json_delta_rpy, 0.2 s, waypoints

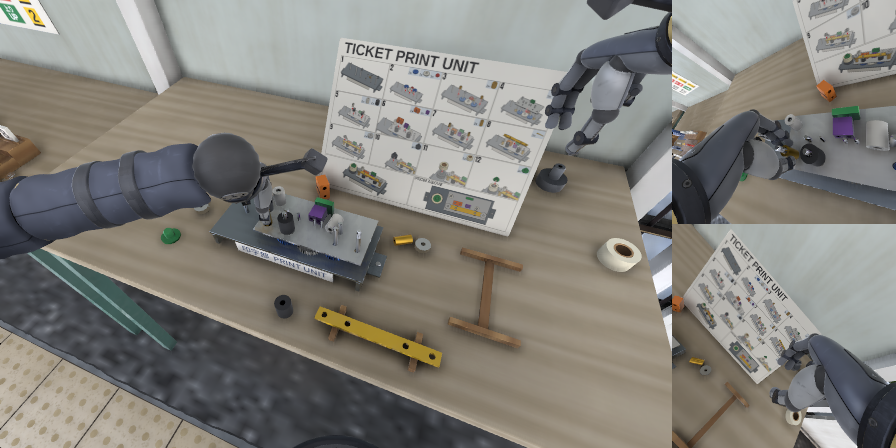R 485 -298 1135, 0 0 -100, 100 -9 0, 36, tips 15 21 125, 23 72 125, 6 73 125, -10 40 66, -21 39 59. L 527 120 940, 0 0 -100, -98 -21 0, 13, tips 15 -33 125, 24 -61 126, 6 -61 126, -10 -40 66, -21 -39 59. Base. Head 0 50. Camera 139 -11 1376, 64 1 -77, 0 -100 -1

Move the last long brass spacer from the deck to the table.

{"right": {"rotation": {"roll": 0.1, "pitch": 0.0, "yaw": 0.0}, "thumb": {"thumb_x": -0.2, "thumb_y": -0.7, "thumb_z": -0.1}, "middle": {"middle_x": -0.1, "middle_y": -0.1, "middle_z": 0.0}, "ring": {"ring_x": 0.0, "ring_y": -0.2, "ring_z": 0.1}, "little": {"little_x": 0.3, "little_y": 0.0, "little_z": 0.1}}, "left": {"grip": 0.00, "thumb": {"thumb_x": 0.0, "thumb_y": -2.0, "thumb_z": -1.0}, "index": {"index_x": 0.0, "index_y": 1.0, "index_z": -1.0}, "middle": {"middle_x": 0.0, "middle_y": 1.0, "middle_z": -1.0}, "ring": {"ring_x": 0.0, "ring_y": 0.0, "ring_z": 0.2}, "little": {"little_x": 0.3, "little_y": 0.0, "little_z": 0.0}}, "base": {"forward": -0.1, "left": 0.1, "turn_left": 0.0}}
